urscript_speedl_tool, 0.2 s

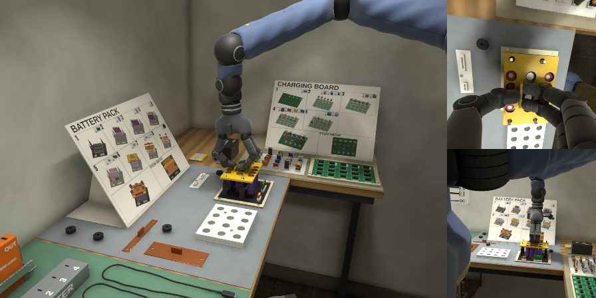R 50 441 1002, 12 99 -4, 94 -13 -30, 1, tips 0 -13 158, 15 10 160, -15 10 160. Base. Camera 1320, 0 35 94, 100 -1 0

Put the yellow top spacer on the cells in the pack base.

speedl(in_tool([0.001, -0.001, 0.020, 0.00, 0.00, 0.00]), a=5)
rq_move(255)
set_thumb([0.000, 0.000, 0.000])
set_index([0.000, 0.000, 0.000])
set_middle([0.000, 0.000, 0.000])
set_base([0.000, 0.000, 0.00])
